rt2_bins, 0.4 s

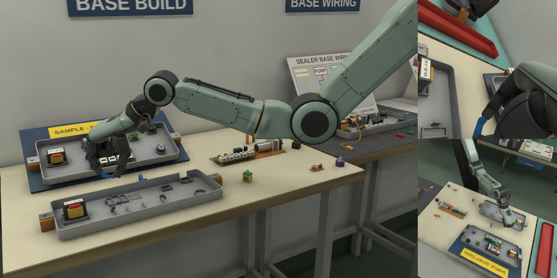R 758 338 73, 19 -4 -98, 87 46 15, 16, tips 19 30 148, 21 76 150, 8 54 76, -13 52 68. Base. Camera 45 917 439, 54 -78 -31, -83 -56 -2

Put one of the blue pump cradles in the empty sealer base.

0 108 129 129 134 117 37 253 128 128 128 128 128 128 128 128 128 128 128 128 128 128 128
